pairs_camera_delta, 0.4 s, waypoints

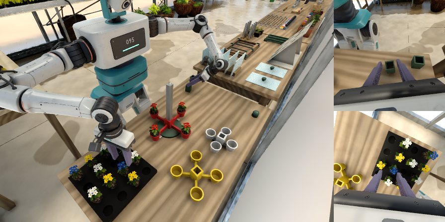R -172 184 645, 0 73 69, -91 -29 30, 53. L 163 -202 1187, -64 30 71, 43 -63 65, 54. Base. Camera 749, 0 -72 -69

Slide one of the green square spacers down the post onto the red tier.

R: position x=+0 y=+0 z=+0 | L: position x=-10 y=+20 z=+25 rotation rx=+0.0 ry=+0.0 rz=-0.3 | base forward=+0 left=+0 turn_left=+0.0
